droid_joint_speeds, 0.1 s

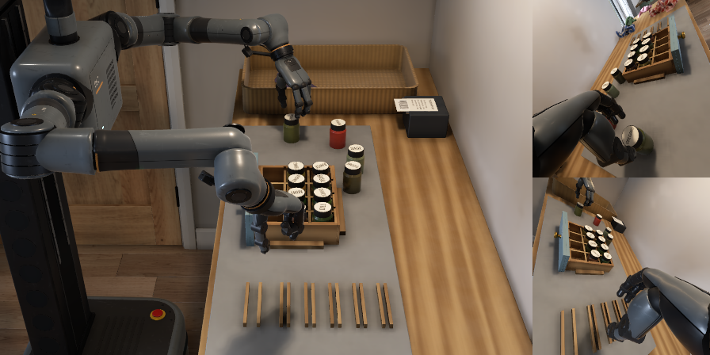R joints 68 103 -68 98 130 -57 -45, 547 -427 186, 1 0 -100, 68 73 1, 48, tips 17 14 124, 26 79 124, 6 79 125, -13 40 67. L joints 25 68 -20 115 82 -66 -10, 559 245 112, 0 0 -100, -66 75 -1, 52, tips 17 -13 123, 27 -81 125, 6 -81 125, -13 -40 67. Torso joints 588. Camera 599 -1515 1034, -5 84 -55, 100 5 -2

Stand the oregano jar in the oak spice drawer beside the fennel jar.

[-0.04, 0.02, -0.01, -0.04, 0.02, 0.02, -0.11, 0.50, 0.000, 0.000, 0.000, 0.000, 0.000, 0.000, 0.000, 0.000, 0.000, 0.000, 0.000, 0.000, 0.00, 0.00, 0.00, 0.01, 0.00, 0.00, 0.00, 0.46, 0.000, 0.000, 0.000, 0.000, 0.000, 0.000, 0.000, 0.000, 0.000, 0.000, 0.000, 0.000, 0.000]
